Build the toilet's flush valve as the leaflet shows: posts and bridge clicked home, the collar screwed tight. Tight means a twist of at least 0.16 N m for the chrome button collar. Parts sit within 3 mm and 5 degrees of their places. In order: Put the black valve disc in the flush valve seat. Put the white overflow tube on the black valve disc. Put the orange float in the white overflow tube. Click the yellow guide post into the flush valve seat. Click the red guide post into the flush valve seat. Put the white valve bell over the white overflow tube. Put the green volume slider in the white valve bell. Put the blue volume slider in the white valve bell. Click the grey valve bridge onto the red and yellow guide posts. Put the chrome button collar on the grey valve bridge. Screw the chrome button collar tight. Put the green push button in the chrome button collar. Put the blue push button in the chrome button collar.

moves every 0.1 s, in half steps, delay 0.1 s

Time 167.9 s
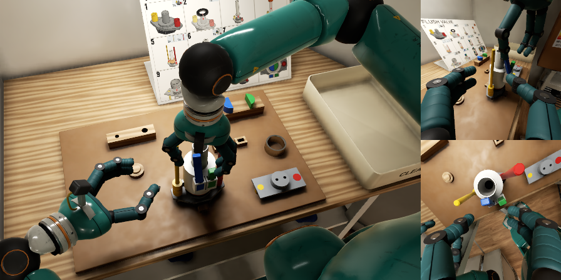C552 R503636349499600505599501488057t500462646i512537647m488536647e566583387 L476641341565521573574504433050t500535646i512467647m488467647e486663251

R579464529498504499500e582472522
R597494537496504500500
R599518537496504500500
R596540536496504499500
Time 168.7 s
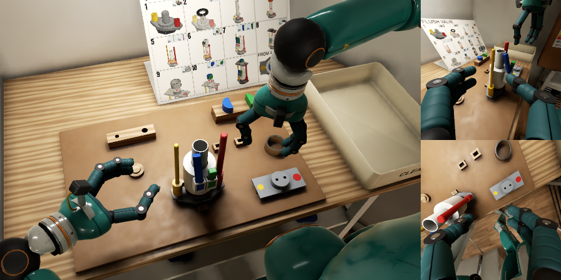C552 R538639361498600502598502482057t500462646i512537647m488536647e606581392 L476641341565521573574504433050t500535646i512467647m488467647e486663251

R552590521498504499500
R537596515e537526493
R524596510
R513578505
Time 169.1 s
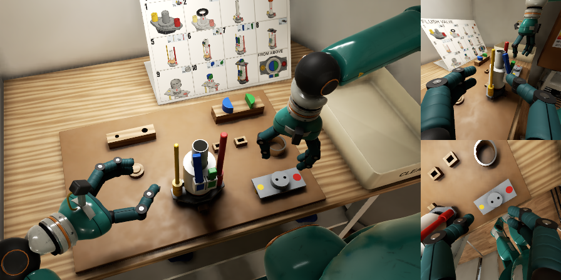C552 R550659366499600500598502480058t500462646i512537647m488536647e620586390 L476641341565521573574504433050t500535646i512467647m488467647e486663251

R506556500
R502530501500502500500
hold
R498500499
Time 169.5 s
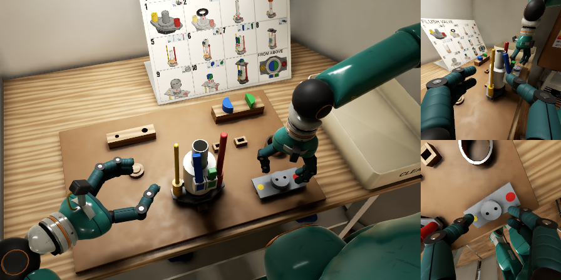C552 R552672367499600500598501479058t500462646i512537647m488536647e620592390 L476641341565521573574504433050t500535646i512467647m488467647e486663251

hold
hold
hold
R500480500t500507500i500493500m500493500
R498458499t500512500i500488500m500488500
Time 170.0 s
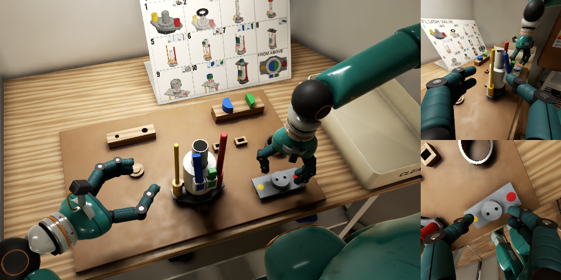C552 R552672366499600500598501479057t500462646i512537647m488536647e620592390 L476641341565521573574504433050t500535646i512467647m488467647e486663251

R492436499502500501500t500512500i500487500m500488500
R485420494504500500500t500505500i500496500m500496500
R472412489506500500500t500505499i500496499m500496500
R459414484507500498500t500504500i500495500m500497500
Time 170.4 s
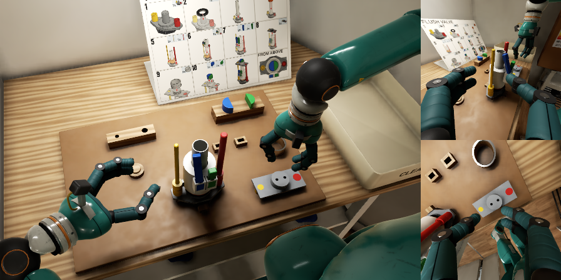C552 R549656366498600503598502479036t500473646i512526647m488526647e620586390 L476641341565521573574504433050t500535646i512467647m488467647e486663251

R448422479509502499500t500504499i500496499m500498499e428476512
R439430476511502500500t500507498i500494499m500495499e414476511
R431438473511502500500t500502500i500498500m500499500
R424444470511502500500t500504499i500496499m500496499
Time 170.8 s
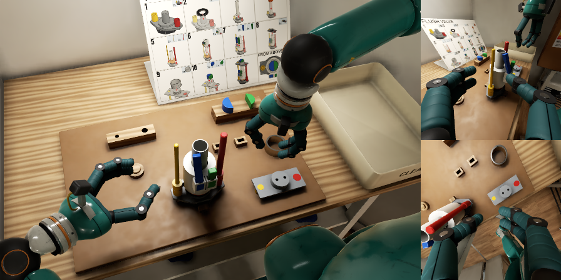C552 R537639361498599510597504478025t500479644i512520646m488522646e605581393 L476641341565521573574504433050t500535646i512467647m488467647e486663251

R417456469513502501500t500499500i500499500m500500501
R414464468513500501500t500498501i500501501m500499501
R411474469515502500500i500502501m500500501e386478472
R410486471515502500500e394462462
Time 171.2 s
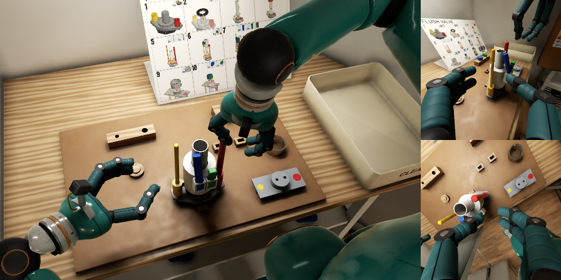C552 R519630354498598519597506478025t500479645i512520647m488521647e580578391 L476641341565521573574504433050t500535646i512467647m488467647e486663251

R419508476514502501500e412474463
R434528487512502503500
R461538500508500501500
R488534508
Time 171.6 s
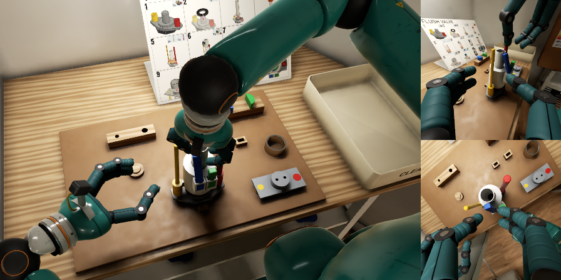C552 R502633350499596529597508476026t500478646i512520647m488521647e560574383 L476641341565521573574504433050t500535646i512467647m488467647e486663251

R500520506
R502508501499500502500
hold
R500500500
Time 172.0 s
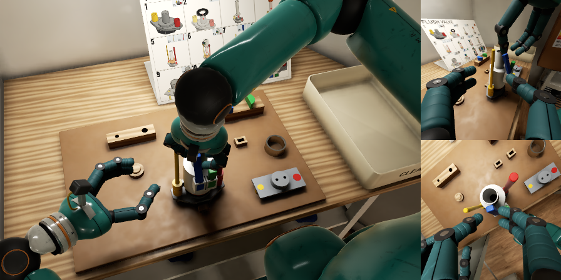C552 R502636351498595530597509477026t500478646i512520647m488521647e559576383 L476641341565521573574504433050t500535646i512467647m488467647e486663251

R499500502
R500512504
R500524504
R502528507500502500500
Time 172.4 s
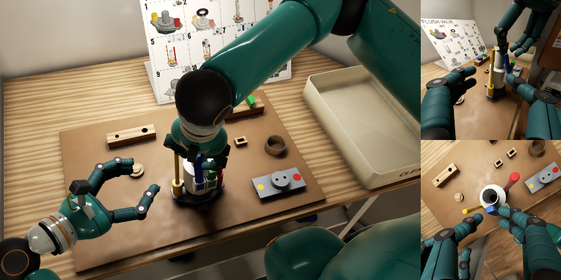C552 R502638352498596530597509477026t500478646i512520647m488521647e559577383 L476641341565521573574504433050t500535646i512467647m488467647e486663251

R500524506
R500514504
R500504500
hold
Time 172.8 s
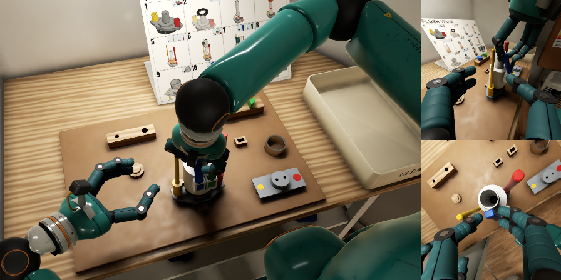C552 R502642353499596530597509476026t500478646i512520647m488521647e559580384 L476641341565521573574504433050t500535646i512467647m488467647e486663251

hold
Rt500505500i500495500m500495500
Rt500511500i500494500
Rt500506500m500494500
Rt500506500i500494500m500494500
Ri500495500m500494500
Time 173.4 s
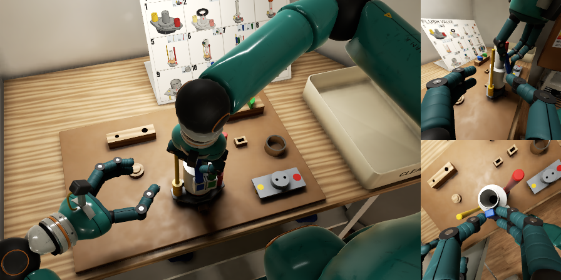C552 R502642353499596530597509476014t500485646i512516647m488516647e559580384 L476641341565521573574504433050t500535646i512467647m488467647e486663251

Rt500505499i500497499m500498499
Rt500508496i500494497m500496498
Rt500511495i500492496m500495497
Ri500491496
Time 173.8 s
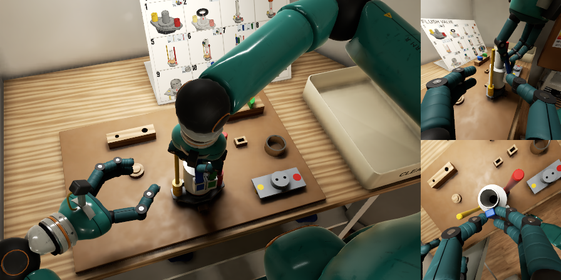C552 R502642353499595530597509476009t500488646i512515647m488511646e559580384 L476641341565521573574504433050t500535646i512467647m488467647e486663251

Ri500488496m500496499
Ri500487495
hold
hold
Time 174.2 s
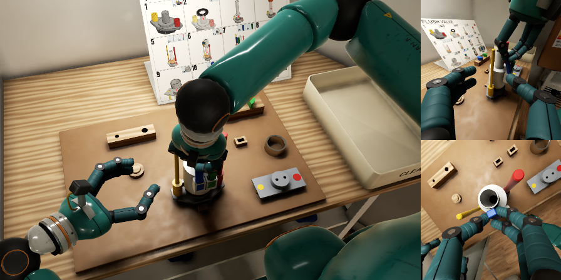C552 R502642353499595530597509476004t500490644i512516647m488506644e559580384 L476641341565521573574504433050t500535646i512467647m488467647e486663251

hold
R501498498504498500500
R501494496508496501500
R500492494510496502500
R500492494510496502500
